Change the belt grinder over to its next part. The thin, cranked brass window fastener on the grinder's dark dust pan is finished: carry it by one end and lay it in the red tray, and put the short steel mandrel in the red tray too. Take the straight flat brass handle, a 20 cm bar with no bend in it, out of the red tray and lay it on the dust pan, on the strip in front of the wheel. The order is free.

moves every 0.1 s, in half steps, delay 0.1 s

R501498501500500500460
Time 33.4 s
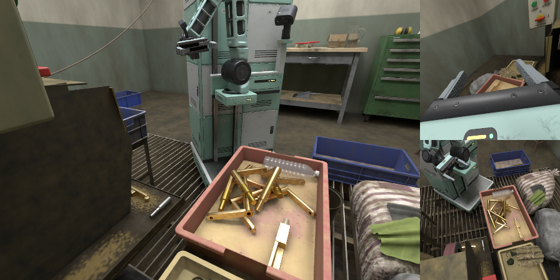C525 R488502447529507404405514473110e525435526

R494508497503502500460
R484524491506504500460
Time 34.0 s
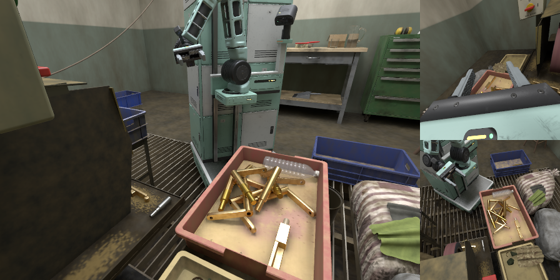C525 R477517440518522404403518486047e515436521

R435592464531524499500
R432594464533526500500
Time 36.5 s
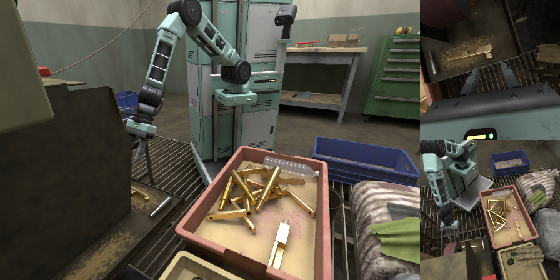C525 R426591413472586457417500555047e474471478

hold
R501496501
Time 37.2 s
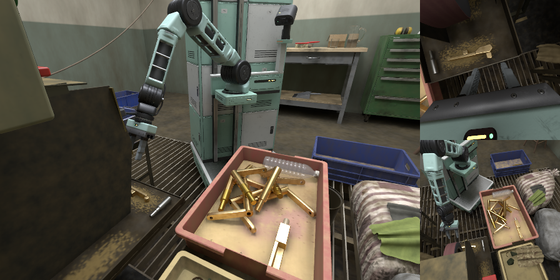C525 R426591413471586457417500556039e474472477

R489542479
R484552474500502500500
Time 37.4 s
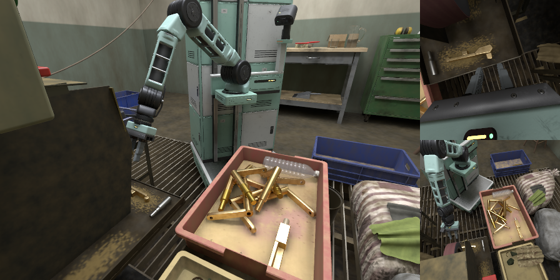C525 R425594412471586457417500556032e473475474

R484552474
R484546476
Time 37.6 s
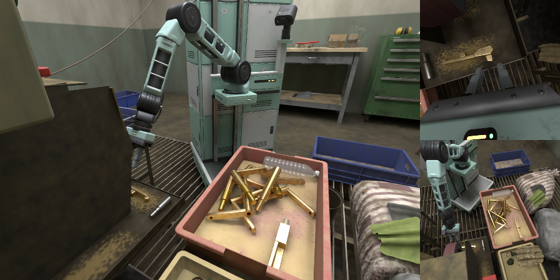C525 R423600409471586458417500557032e472481470

R487540479
R488536481
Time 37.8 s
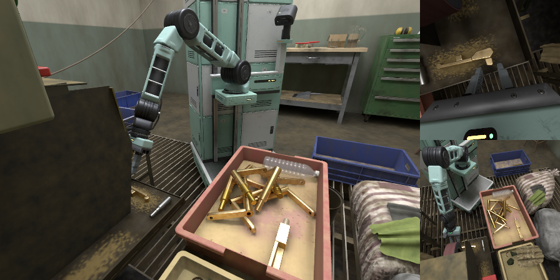C525 R421606406471586458418500557032e470485468

R491526486
R494518492
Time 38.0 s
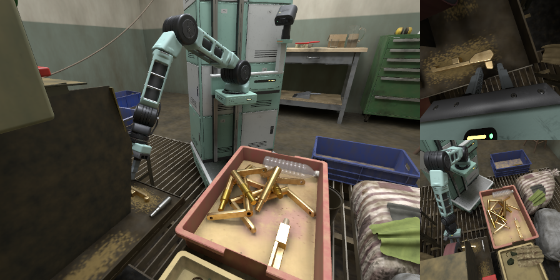C525 R420609404471586458418500557032e469489467

R497508494
R498506496
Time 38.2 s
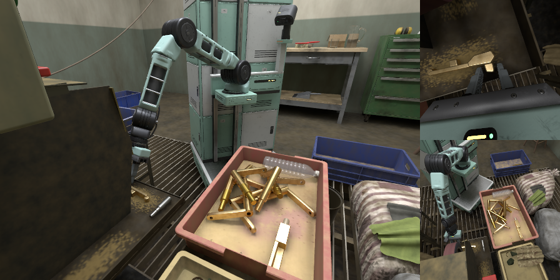C525 R420610404471586458418500557032e469490466

hold
R499502499499500501468
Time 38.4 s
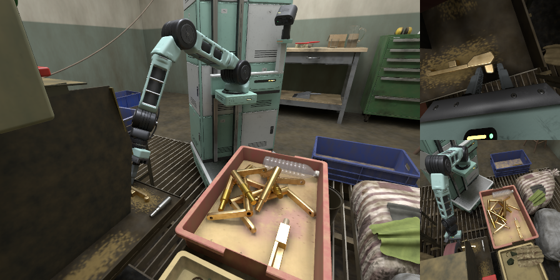C525 R420610404471586458418500557032e469490466

hold
hold
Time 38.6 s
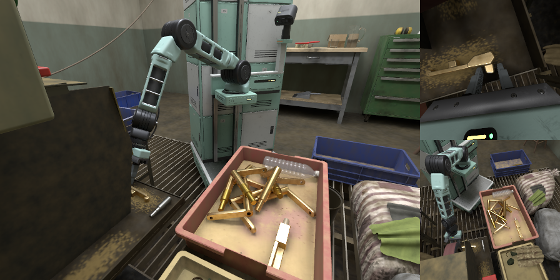C525 R420610404471586457417500557025e470490465

hold
hold
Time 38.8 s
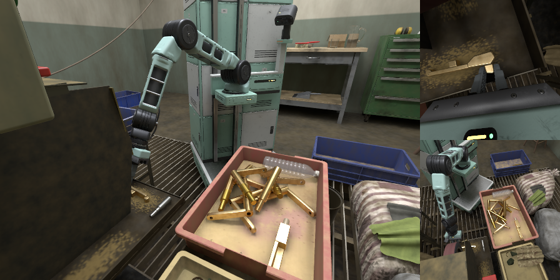C525 R420610404471586457417500557019e470490465

hold
R504486507
R510468515
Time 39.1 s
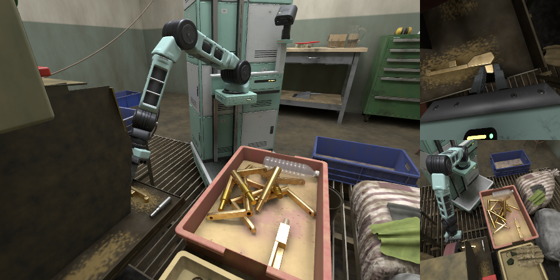C525 R420610404471586458418500557019e470490465

R522442521
R537430519
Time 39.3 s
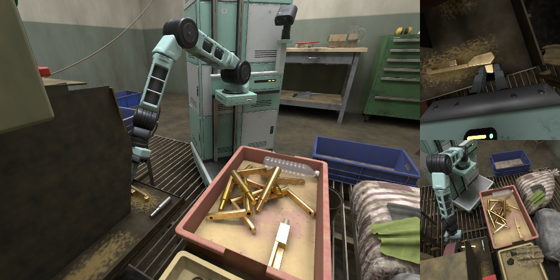C525 R422605406470586458418499557019e473485466

R562434507499494499500
R583450491499490499500
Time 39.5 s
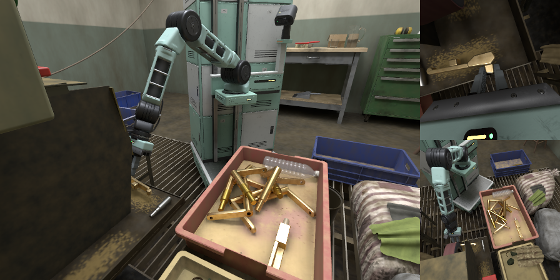C525 R425600407470586458418499557019e477478468

R600466470499486499500
R605480459500488500500
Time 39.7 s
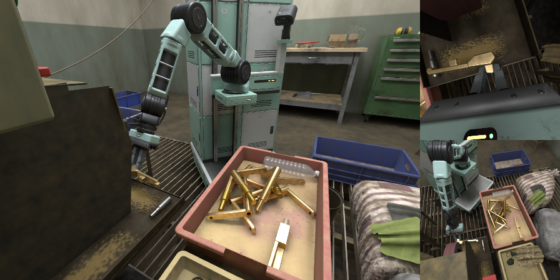C525 R434596405473586456415500553019e484474466

R605486450500488500500
R606492446499488499500
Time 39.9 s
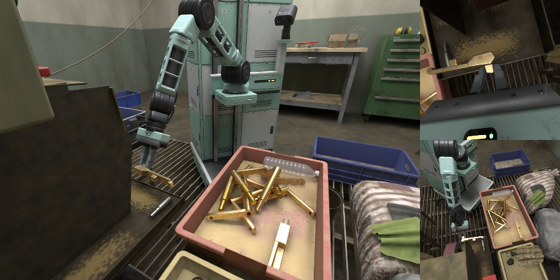C525 R447595400475586456412499548019e492473462

R603494446499488499500
R603500446499488499500
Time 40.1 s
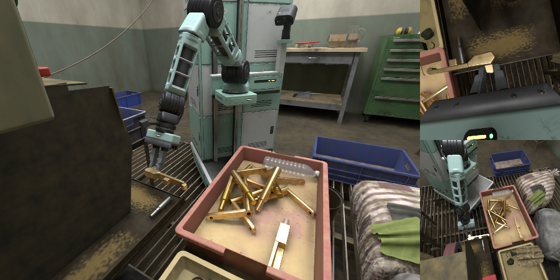C525 R457594394477586455411500545019e499472459

R602504445501490499500
R602508445503492497500
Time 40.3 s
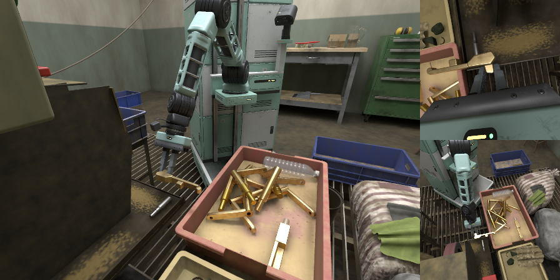C525 R467595389479586454409500541019e505473455

R602510445506494497500
R599512448506494497500
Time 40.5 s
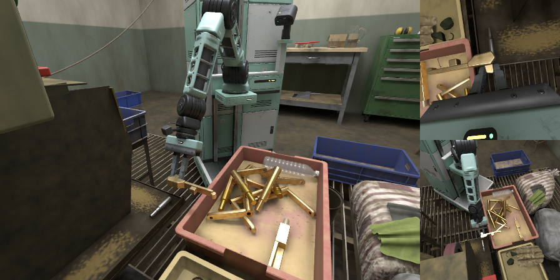C525 R475596385480587455408500540019e509475453

R599514448504494496500
R593514451504494496500
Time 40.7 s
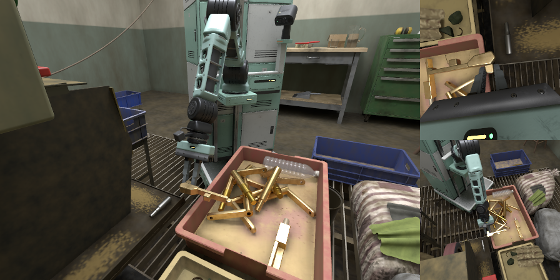C525 R484598379482589457408499538019e511477451

R579512457504496496500e521526478
R561506467503496497500e516520483
